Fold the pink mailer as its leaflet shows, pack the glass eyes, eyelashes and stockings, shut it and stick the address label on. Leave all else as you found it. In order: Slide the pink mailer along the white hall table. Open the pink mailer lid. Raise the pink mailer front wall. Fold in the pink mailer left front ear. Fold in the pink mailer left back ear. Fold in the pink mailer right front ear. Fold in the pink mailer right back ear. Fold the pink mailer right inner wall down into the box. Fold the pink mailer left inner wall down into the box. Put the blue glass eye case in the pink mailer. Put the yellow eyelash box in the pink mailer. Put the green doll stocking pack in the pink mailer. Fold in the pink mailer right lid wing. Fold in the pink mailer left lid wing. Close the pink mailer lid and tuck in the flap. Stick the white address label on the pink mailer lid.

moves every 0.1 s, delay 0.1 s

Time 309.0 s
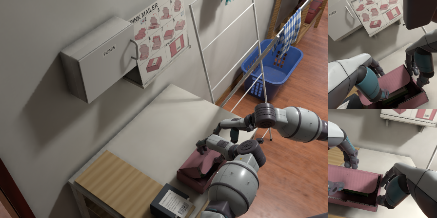C546 R565803493476593472429502570030t522533653i529584654m506584654e708786491 L550789468482596522578528443043t521474653i530411655m506410655e529733336

L502520498502500502500
L501522497503500504500m500502499e506512496
L502522496505500506500t500496499e508514496
L504520496506499508500e510516495
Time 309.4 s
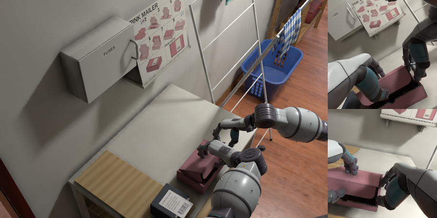C546 R565803493476593473429502570030t522533652i529584654m506584654e708786490 L551796467476594526576534444044t522475654i530411655m506410654e531738335

Rt494490502 L506516495504499506500
L506511495t500496500
L504507497496500494500m500504500
L501504499491500487500
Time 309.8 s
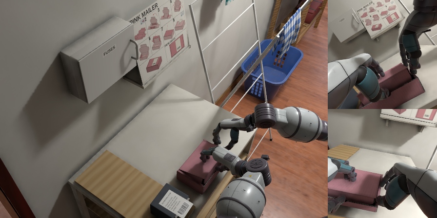C546 R565803493476593473429502570030t522533653i529584654m506584654e708785490 L554801464471591529574541446042t522473653i530411655m506408654e534743333

Rt494491501 L500502500489500484500m501505500e491485505
L501503499489500484500t500499500i500499500
L503503498490500486500t500502500m500504499
L504504496490500487500
